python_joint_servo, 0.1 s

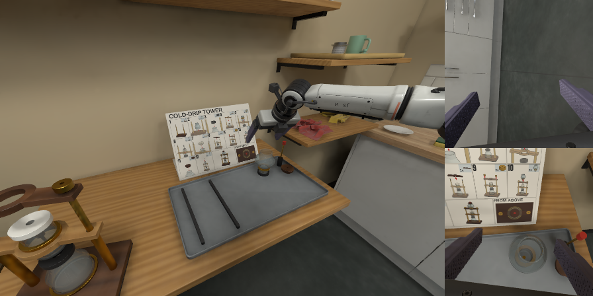R joints 122 59 -124 85 -98 56 42, 644 -440 1077, 60 -13 -79, -22 -98 0, 115. L joints -54 4 -25 46 103 -44 -83, -319 -28 602, -19 -84 -50, -20 54 -82, 128. Torso joints 386. Base. Head -24 30. Camera 152 -38 1381, 79 -36 -50, -41 -91 0
right.servo_j([2.135, 1.023, -2.155, 1.492, -1.706, 0.983, 0.738])
right.gripper.move(0.115)
left.servo_j([-0.947, 0.076, -0.428, 0.803, 1.806, -0.762, -1.451])
left.gripper.move(0.128)
torso.move(0.386)
base.move(0.000, 0.000, 0.000)
head.move(-0.425, 0.520)

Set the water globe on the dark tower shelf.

right.servo_j([2.060, 1.081, -2.130, 1.508, -1.830, 0.905, 0.792])
left.servo_j([-0.948, 0.076, -0.429, 0.805, 1.806, -0.762, -1.450])
head.move(-0.423, 0.521)
